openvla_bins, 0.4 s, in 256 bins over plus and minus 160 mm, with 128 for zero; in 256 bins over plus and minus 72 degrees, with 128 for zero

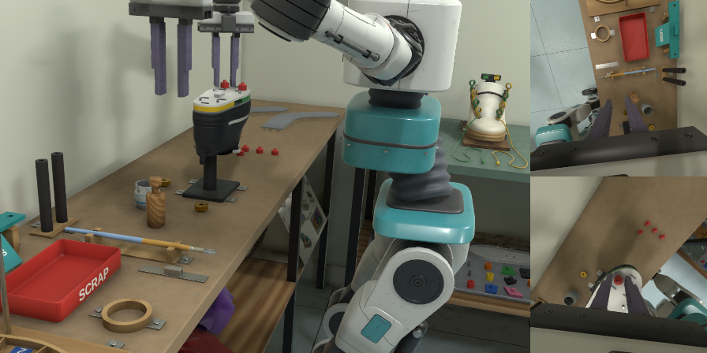R -99 -233 1441, -4 95 32, 97 -4 24, 29. L -159 -151 1003, -4 94 33, -96 -13 25, 30. Base. Camera 485, 4 -95 -32

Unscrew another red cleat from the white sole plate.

128 128 128 127 151 136 0 128 128 128 128 128 128 60 128 128 128
